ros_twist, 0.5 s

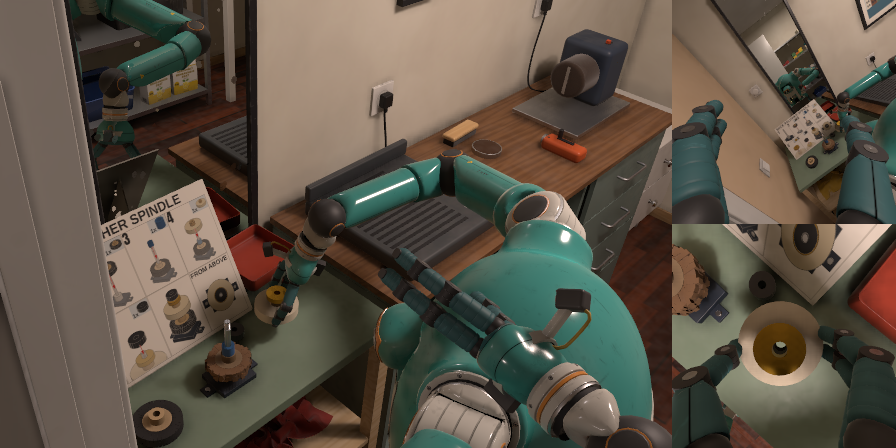R 482 -159 73, 34 18 -93, 49 -87 1, 80, tips 0 -52 145, 12 43 146, -12 46 147. L 51 248 616, 86 -51 -1, -41 -68 -61, 126, tips 0 75 145, 12 -74 147, -12 -74 147. Base. Camera -81 789 1085, 34 -73 -59, -88 -46 6

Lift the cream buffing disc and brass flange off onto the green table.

right_twist: {linear: {x: -0.001, y: -0.020, z: -0.097}, angular: {x: 0.00, y: 0.00, z: -0.06}}
right_gripper: {position: 0.065}
right_thumb: {thumb_x: 0.000, thumb_y: 0.000, thumb_z: 0.000}
right_index: {index_x: 0.000, index_y: 0.000, index_z: 0.000}
right_middle: {middle_x: 0.000, middle_y: 0.000, middle_z: 0.000}
left_twist: {linear: {x: 0.000, y: 0.000, z: 0.000}, angular: {x: 0.00, y: 0.00, z: 0.00}}
left_gripper: {position: 0.126}
left_thumb: {thumb_x: 0.000, thumb_y: 0.000, thumb_z: 0.000}
left_index: {index_x: 0.000, index_y: 0.000, index_z: 0.000}
left_middle: {middle_x: 0.000, middle_y: 0.000, middle_z: 0.000}
cmd_vel: {linear: {x: 0.000, y: 0.000}, angular: {z: 0.000}}
